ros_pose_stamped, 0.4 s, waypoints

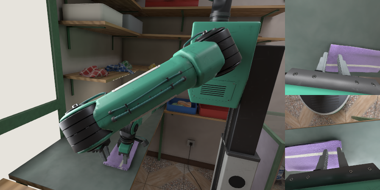R 389 140 850, 8 -14 -99, -10 98 -14, 25. L 492 161 851, -22 -16 -96, 12 -98 14, 28. Base. Camera 128 764 1387, 28 -92 -28, -95 -31 5
right_pose: {position: {x: 0.3891, y: 0.1396, z: 0.8501}, orientation: {x: -0.052, y: 0.995, z: -0.071, w: 0.037}}
right_gripper: {position: 0.0253}
left_pose: {position: {x: 0.4920, y: 0.1610, z: 0.8515}, orientation: {x: 0.989, y: 0.052, z: -0.116, w: 0.075}}
left_gripper: {position: 0.0278}
base: {forward: 0.0000, left: 0.0000, turn_left: 0.000}

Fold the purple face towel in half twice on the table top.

right_pose: {position: {x: 0.3901, y: 0.1531, z: 0.8425}, orientation: {x: -0.015, y: 0.997, z: -0.075, w: 0.027}}
left_pose: {position: {x: 0.4938, y: 0.1592, z: 0.8434}, orientation: {x: 0.989, y: 0.011, z: -0.123, w: 0.078}}
base: {forward: 0.0000, left: 0.0001, turn_left: 0.000}
